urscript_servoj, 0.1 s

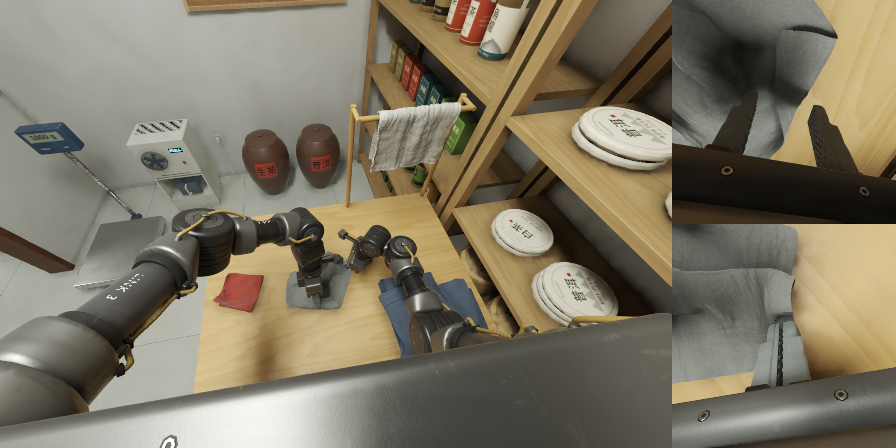R joints 15 -3 1 70 -48 -68 -17, 513 -111 818, 17 34 -93, 89 -45 0, 2. L joints 62 -5 -111 57 -67 2 67, 399 13 842, -31 -2 -95, -95 -5 31, 48. Torso joints 937. Base. Head -9 54. Camera 122 -11 1622, 58 -9 -81, -15 -99 0
servoj([0.2602, -0.0564, 0.0203, 1.2174, -0.8302, -1.1807, -0.2964]) # right
rq_move(251) # right
servoj([1.0770, -0.0954, -1.9331, 0.9908, -1.1712, 0.0402, 1.1741]) # left
rq_move(143) # left
set_torso([0.937])
set_base([0.000, 0.000, 0.0000])
set_head([-0.1489, 0.9490])

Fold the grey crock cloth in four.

servoj([0.2603, -0.0560, 0.0192, 1.2165, -0.8287, -1.1799, -0.2968]) # right
rq_move(246) # right
servoj([1.0680, -0.0937, -1.9381, 0.9834, -1.1632, 0.0374, 1.1665]) # left
set_base([0.000, 0.000, 0.0002])
set_head([-0.1507, 0.9486])
